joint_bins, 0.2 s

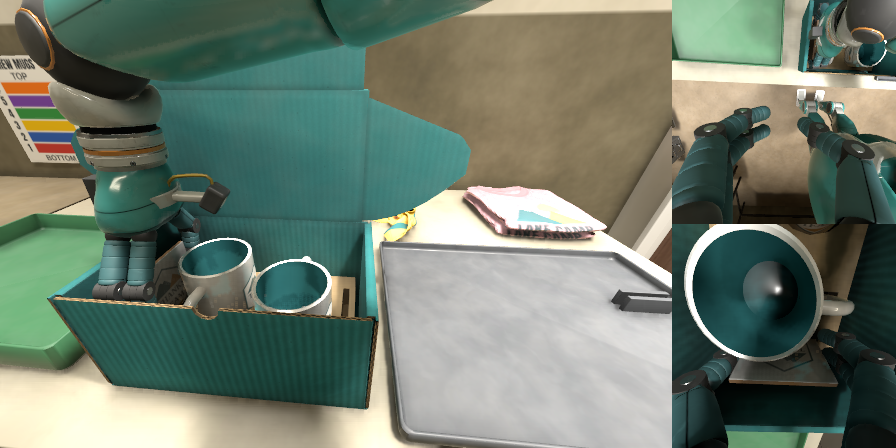R joints 96 -11 -77 43 84 -80 -115, 411 223 70, -1 4 -100, -99 -12 1, 83, tips 0 -52 145, 12 45 147, -12 51 146. L joints 71 97 -27 129 -60 106 -31, 288 310 348, 1 0 -100, 0 -100 0, 29, tips 0 24 145, 12 -23 146, -12 -23 146. Torso joints 478. Base. Head 6 29. Camera 199 9 279, 87 9 -48, 10 -100 0

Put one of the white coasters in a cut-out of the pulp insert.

126 125 127 123 127 130 126 137 128 128 128 128 128 128 128 128 128 128 128 128 128 128 128 128 60 128 128 128 128 128 128 128 128 128 128 128 128 128 128 128
